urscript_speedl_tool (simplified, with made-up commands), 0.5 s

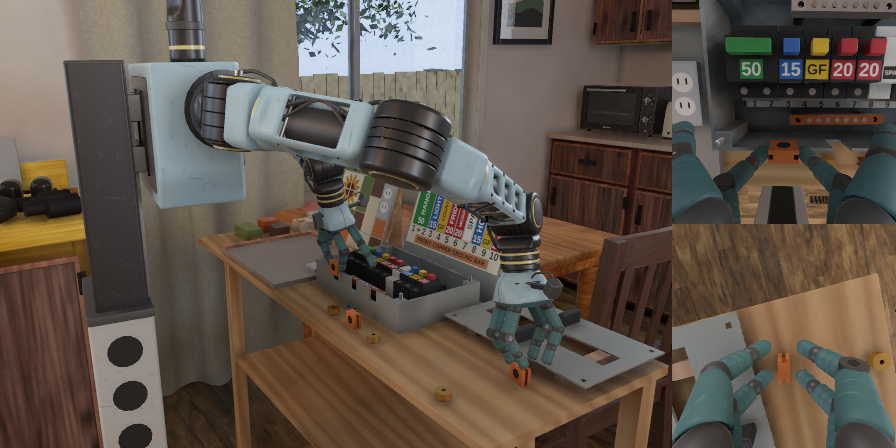R 293 444 835, 7 97 -24, -96 0 -29, 26, tips 19 -21 131, 19 21 131, -19 21 131, -19 -21 131. L 9 418 1237, 17 98 10, 51 0 -86, 112, tips 19 92 115, 19 -91 116, -19 -23 131, -19 23 131. Base. Camera 497, 0 26 96, 100 2 0

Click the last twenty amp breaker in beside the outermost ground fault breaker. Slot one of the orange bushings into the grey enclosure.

right: speedl(in_tool([-0.008, 0.000, 0.042, 0.00, 0.00, 0.00]), a=5)
right: rq_move(195)
right: set_thumb([0.000, 0.000, 0.000])
right: set_index([0.000, 0.000, 0.000])
right: set_middle([0.000, 0.000, 0.000])
right: set_ring([0.000, 0.000, 0.000])
left: speedl(in_tool([0.007, -0.001, -0.041, -0.01, 0.02, 0.00]), a=5)
left: rq_move(0)
left: set_thumb([0.000, 0.000, 0.000])
left: set_index([0.000, 0.000, 0.000])
left: set_middle([0.000, -0.010, 0.002])
left: set_ring([0.000, 0.021, 0.003])
set_base([0.000, 0.000, 0.000])
